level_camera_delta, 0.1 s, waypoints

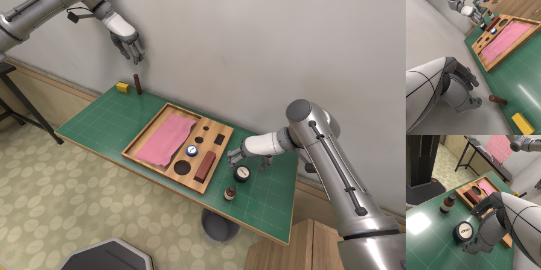R 187 504 280, 0 100 0, -99 0 16, 69, tips 12 8 134, 26 94 135, 7 94 135, -11 44 72. L -240 396 675, 8 98 17, -91 0 41, 26, tips 15 -29 134, 26 -72 136, 7 -72 135, -11 -44 71. Base. Camera 574, 7 78 62, 100 -9 0

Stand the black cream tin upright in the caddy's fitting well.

R500513500500501500501t500500500i500500500m500501500r500500500 L499500500500500500501t500500500m500500500r500501500 B500500500
